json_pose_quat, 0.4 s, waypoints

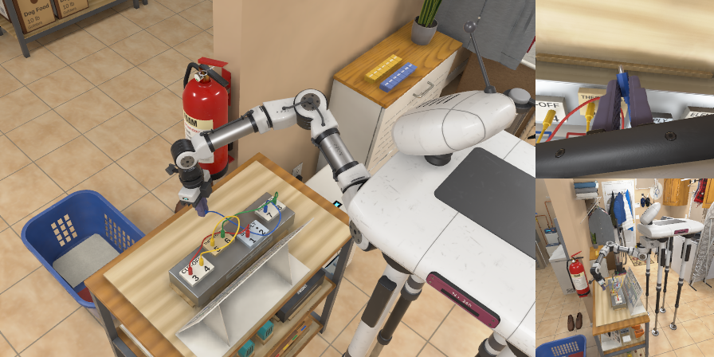R 701 158 939, -20 -7 -98, 36 -93 -1, 12. Base. Camera -28 786 2175, 41 -52 -75, -74 -67 6
{"arm": {"position": [0.701, 0.158, 0.939], "rotation": [0.013, 0.977, 0.183, -0.107], "gripper": 0.012}, "base": [0.000, 0.000, 0.000]}

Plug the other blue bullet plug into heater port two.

{"arm": {"position": [0.641, 0.095, 0.950], "rotation": [0.012, 0.932, 0.047, -0.358], "gripper": 0.000}}
